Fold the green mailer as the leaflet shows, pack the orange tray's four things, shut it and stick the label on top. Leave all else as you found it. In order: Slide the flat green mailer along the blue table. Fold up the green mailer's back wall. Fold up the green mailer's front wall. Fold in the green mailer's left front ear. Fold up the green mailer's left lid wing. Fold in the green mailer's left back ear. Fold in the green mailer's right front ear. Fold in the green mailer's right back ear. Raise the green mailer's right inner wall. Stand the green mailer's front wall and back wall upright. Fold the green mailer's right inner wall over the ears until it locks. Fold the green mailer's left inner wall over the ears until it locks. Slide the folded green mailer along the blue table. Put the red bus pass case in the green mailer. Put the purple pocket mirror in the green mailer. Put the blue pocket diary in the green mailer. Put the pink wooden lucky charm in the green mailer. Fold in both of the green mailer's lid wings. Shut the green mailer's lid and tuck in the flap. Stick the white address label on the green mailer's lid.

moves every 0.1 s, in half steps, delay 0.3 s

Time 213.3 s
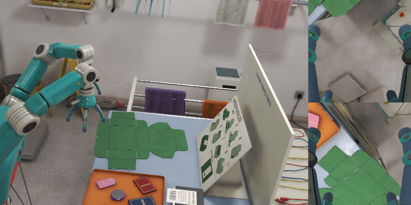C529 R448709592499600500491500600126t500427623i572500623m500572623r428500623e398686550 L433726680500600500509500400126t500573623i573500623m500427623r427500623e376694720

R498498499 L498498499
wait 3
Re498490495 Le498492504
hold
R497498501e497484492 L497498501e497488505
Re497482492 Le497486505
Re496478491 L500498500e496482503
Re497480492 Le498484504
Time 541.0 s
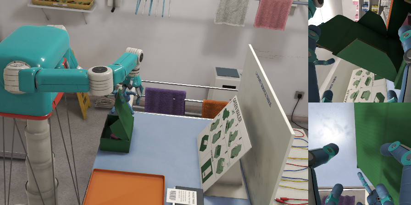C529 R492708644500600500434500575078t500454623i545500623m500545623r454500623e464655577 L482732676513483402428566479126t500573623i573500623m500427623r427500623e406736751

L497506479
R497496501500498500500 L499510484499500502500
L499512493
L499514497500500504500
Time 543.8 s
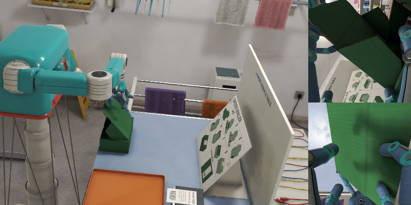C529 R475716644500600500433500574078t500454623i545500623m500546623r454500623e464658573 L481734671514481403428566477126t500573623i573500623m500427623r432500625e406737747

R497502501i503500500m500501500 Lt500503499r469500481
R493506501m500501500 Lr469500480
R486514502m500501500 Lr469500480
R481520502500498500500 Lr468500479
R475524501m500499500 Lt500501500
R472526502m500500501 Lr468500478
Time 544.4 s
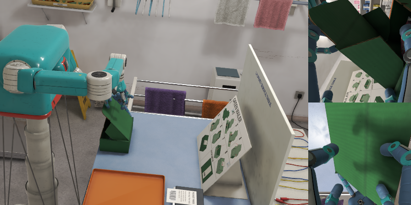C529 R474717644500600500433500574078t500454623i545500623m500546623r454500623e464658573 L480734671514481403428566477126t500574622i573500623m500427623r430500625e405737747

R475528501m500501500 Lr467500477
R479532501500500496500m500501500 Lt500499500
R486536502499500488500 Lr467500476
R493540501498500481500 Lt500497501
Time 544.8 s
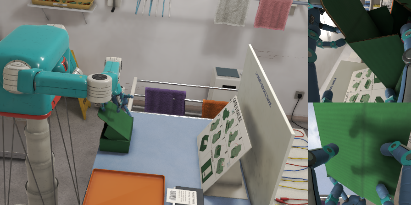C529 R468722645500600500432500573077t500454623i546500623m500545623r454500623e464662573 L480734670514481403428566477126t500575622i573500623m500427623r430500625e406737747

R504540500500500478500i502500500 Lr466500475
R517540497499500479500m500503500 Lt500496501r468500476
R527536496 Lr469500477
R533530497498500499500m500503501 Lt500496501r470500478
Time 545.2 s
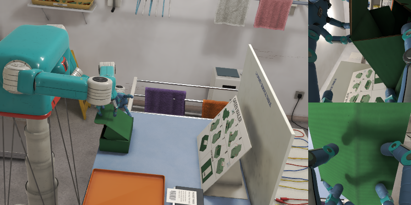C529 R466729645510600500433507574076t500454623i546500623m500544623r454500623e464664574 L480734670513481403429566477126t500575622i573500623m500427623r429500625e406737747

R530520497499500506500i499500500 Lr471500479
R523512498500500509500 Lt500497501r473500480
R516508499i497500501m500499501 Lr474500481
Rm500498501r501500500 Lr475500482
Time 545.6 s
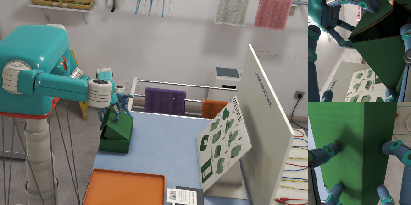C529 R470736645514599500433510573080t500454623i549500623m500548623r454500623e464667574 L480734670513481403429567477126t500574622i573500623m500427623r429500625e406737747

R508504497t500502500r503500500 Lt500497502r477500483
Rt500508499i488500499m500489499r511500499 L503518504t500496502r479500484
Rt500514498i479500497m500480497r520500497 Lr480500484
Rt500515498i477500496m500478496r523500496 L503516504503504508500r482500485
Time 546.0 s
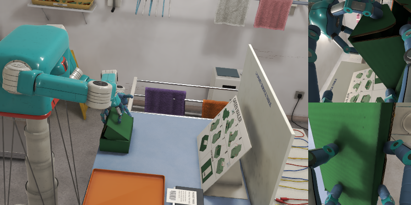C529 R472736645511599500432507573080t500454623i549500623m500548624r453500623e464668574 L480734670513481403429566477126t500573622i573500623m500427623r429500625e406737747

Rt500508499i486500498m500486498r516500498 L504516506503510508500
Ri492500499m500493499r512500499 L506516510503520508500r479500489e534496504
Rt500503500i498500500m500499500r507500500e501498503 L507514513504528509500r477500490
R501506498499500502500t500501500i501500500m500501500r505500500 L506512514504532509500r475500490
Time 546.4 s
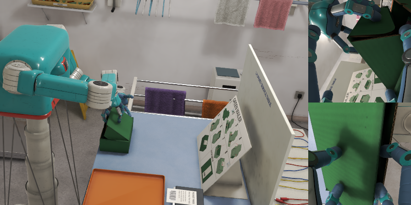C529 R473736645512599500433508573062t500462622i537500622m500537622r459500622e464668574 L481734671511481402428566479126t500573623i573500623m500427623r432500621e408737747

R504508497498500499500t500499500i502500500m500502500r504500500 L507512513504530509500r474500490
R504514497498500495500i502500500m500503500r502500500 L504512509503520508500t500499500r474500489
R502518496496500489500t500498501i502500501r501500501 L502512505503512508500t500502499r473500488
R499518497497500485500i502500501m500503501r500500501 Lt500503499r472500487
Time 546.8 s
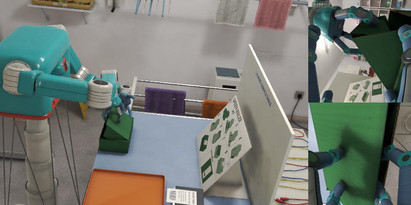C529 R472737645512599500433508574061t500463622i538500622m500538622r459500622e464667574 L481735673493482402425566493126t500570624i573500623m500427623r433500622e419733748

R496518498497500483500t500498501 L502514501r472500486
R496518498497500483500i501500500 Lr472500484
R496516498499500484500i501500500m500501500r500500501
R496512498497500487500t500499500m500501500 Lr471500482
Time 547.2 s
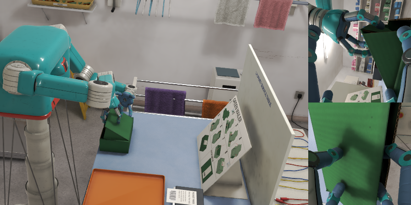C529 R472739645522598499434515574066t500461623i541500623m500541623r459500622e464668575 L482734674486481403424565499126t500572623i573500623m500427623r431500625e422732748

R498508499497498492500i501500500 Lr470500481
Rt500499500r501500500 Lr469500480
R503504499r501500500
R503502499500500500500 Lr468500479
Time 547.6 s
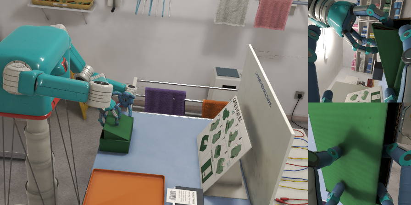C529 R470742644532595499436523574069t500460623i542500623m500543623r458500623e464669577 L482734674486481403424565499126t500573623i573500623m500427623r431500626e422732748

Lr468500478
Lr467500477
hold
R503500499499500506500 Lr467500476
